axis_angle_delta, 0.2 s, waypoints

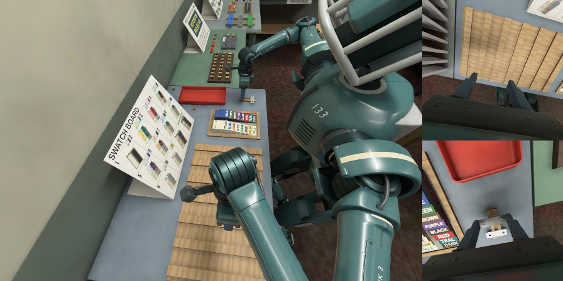R 299 -397 849, 1 -2 -100, -1 -100 1, 57. L 329 290 1031, -1 0 -100, -1 -100 0, 66. Base. Camera 331 442 1515, 12 -60 -79, -99 -12 -5

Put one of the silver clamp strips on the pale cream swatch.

right position: 1.3 2.0 2.5; rotation: -0.14 0.94 0.30 0.1; gripper: 4.6
left position: 0.0 0.0 0.0
base: 0.0 0.0 0.0
